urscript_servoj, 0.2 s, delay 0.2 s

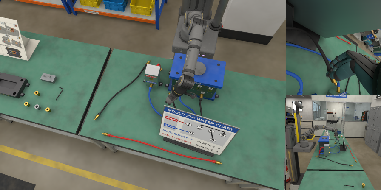R joints -11 47 -13 57 -13 69 41, 599 -13 155, -35 2 -93, 73 -62 -29, 10, tips 12 26 105, 19 49 106, 4 48 105. Torso joints 582. Base. Camera 1067 21 1268, -37 -17 -91, -27 96 -7
servoj([-0.1945, 0.8156, -0.2299, 0.9886, -0.2199, 1.2112, 0.7129])
rq_move(224)
set_thumb([0.012, 0.026, 0.105])
set_index([0.019, 0.049, 0.106])
set_middle([0.004, 0.048, 0.105])
set_torso([0.582])
set_base([0.000, 0.000, 0.0000])

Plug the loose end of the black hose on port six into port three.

servoj([-0.3236, 0.8755, -0.2650, 0.9054, -0.1699, 1.4066, 1.1015])
rq_move(255)
set_thumb([0.014, 0.046, 0.098])
set_index([0.017, 0.036, 0.100])
set_middle([0.004, 0.041, 0.102])
set_base([0.000, 0.000, -0.0001])
